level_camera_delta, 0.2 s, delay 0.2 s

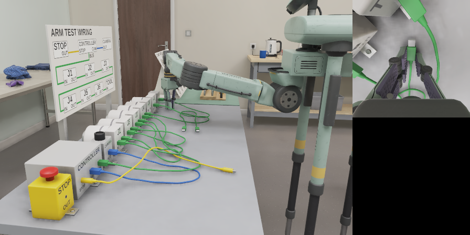R -29 377 1507, 0 100 0, 76 0 65, 15. Base. Camera 398, 0 28 96, 100 0 0

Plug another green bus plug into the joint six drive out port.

R501492498500500500485
